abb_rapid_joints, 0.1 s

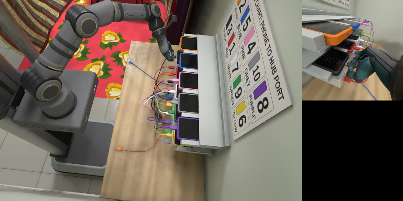R joints -54 51 -13 64 139 -80 -17, 532 266 152, 60 -5 -80, -5 -100 3, 3, tips 14 28 90, 15 50 92, 6 38 52. Torso joints 528. Base. Camera 459 -325 832, -1 46 -89, 99 10 4
MoveAbsJ [-54.2,51.4,-12.7,63.6,138.6,-80.3,-16.8], vmax, fine, tool0;
g_MoveTo 3.1;
Set_thumb [14.1,28.2,89.7];
Set_index [15.0,49.7,92.1];
Set_middle [5.8,38.1,52.2];
Set_torso [527.8];
Set_base [0.0,0.0,0.0];

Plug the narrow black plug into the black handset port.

MoveAbsJ [-53.9,51.9,-12.7,62.5,138.6,-80.5,-17.3], vmax, fine, tool0;
g_MoveTo 0.0;
Set_thumb [18.1,41.2,82.7];
Set_index [18.0,34.7,83.1];
Set_middle [5.8,38.1,53.2];
